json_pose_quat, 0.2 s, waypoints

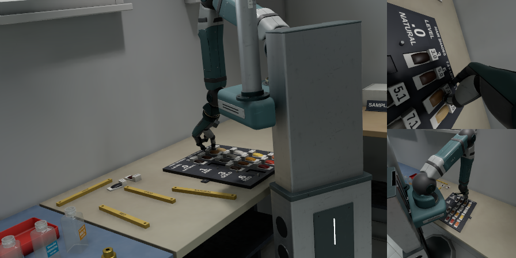R 466 119 33, 13 -35 -93, 66 73 -18, 7, tips 15 31 124, 16 62 125, 6 43 67. Base. Camera -1137 708 582, 92 -31 -26, -34 -93 -11
{"arm": {"position": [0.466, 0.119, 0.033], "rotation": [0.124, 0.342, 0.921, -0.143], "gripper": 0.007, "thumb": [0.015, 0.031, 0.124], "index": [0.016, 0.062, 0.125], "middle": [0.006, 0.043, 0.067]}, "base": [0.000, 0.000, 0.000]}

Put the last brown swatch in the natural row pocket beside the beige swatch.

{"arm": {"position": [0.468, 0.121, 0.031], "rotation": [0.123, 0.344, 0.920, -0.141], "gripper": 0.000, "thumb": [0.016, 0.035, 0.123], "index": [0.016, 0.058, 0.125], "middle": [0.006, 0.044, 0.067]}}
